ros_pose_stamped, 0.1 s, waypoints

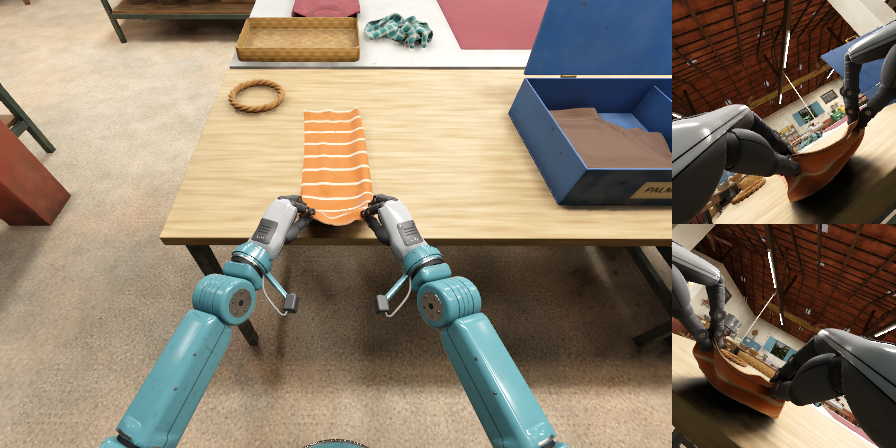R 539 -62 76, 69 39 -62, 62 12 77, 0, tips 15 43 125, 22 50 126, 5 51 125. L 540 56 77, 67 -40 -62, -62 14 -77, 0, tips 17 -40 126, 22 -53 127, 4 -48 126. Base. Head 0 52. Camera 141 0 563, 61 0 -79, 0 -100 0
right_pose: {position: {x: 0.5394, y: -0.0624, z: 0.0760}, orientation: {x: 0.529, y: 0.727, z: 0.398, w: 0.181}}
right_gripper: {position: 0.0000}
right_thumb: {thumb_x: 0.0146, thumb_y: 0.0429, thumb_z: 0.1247}
right_index: {index_x: 0.0217, index_y: 0.0503, index_z: 0.1256}
right_middle: {middle_x: 0.0050, middle_y: 0.0511, middle_z: 0.1251}
left_pose: {position: {x: 0.5404, y: 0.0563, z: 0.0772}, orientation: {x: -0.519, y: 0.735, z: -0.399, w: 0.177}}
left_gripper: {position: 0.0000}
left_thumb: {thumb_x: 0.0167, thumb_y: -0.0400, thumb_z: 0.1262}
left_index: {index_x: 0.0223, index_y: -0.0532, index_z: 0.1265}
left_middle: {middle_x: 0.0044, middle_y: -0.0484, middle_z: 0.1262}
base: {forward: 0.0000, left: 0.0000, turn_left: 0.000}
head: {pan: 0.000, tilt: 0.909}

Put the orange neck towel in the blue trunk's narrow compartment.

right_pose: {position: {x: 0.5473, y: -0.0616, z: 0.1082}, orientation: {x: 0.540, y: 0.734, z: 0.379, w: 0.163}}
right_gripper: {position: 0.0009}
right_thumb: {thumb_x: 0.0211, thumb_y: 0.0851, thumb_z: 0.0988}
right_index: {index_x: 0.0178, index_y: 0.0208, index_z: 0.1085}
right_middle: {middle_x: 0.0049, middle_y: 0.0369, middle_z: 0.1169}
left_pose: {position: {x: 0.5486, y: 0.0567, z: 0.1089}, orientation: {x: -0.542, y: 0.744, z: -0.362, w: 0.148}}
left_thumb: {thumb_x: 0.0209, thumb_y: -0.0887, thumb_z: 0.0992}
left_index: {index_x: 0.0171, index_y: -0.0211, index_z: 0.1089}
left_middle: {middle_x: 0.0052, middle_y: -0.0322, middle_z: 0.1160}
base: {forward: -0.0002, left: -0.0002, turn_left: 0.001}
head: {pan: 0.000, tilt: 0.904}
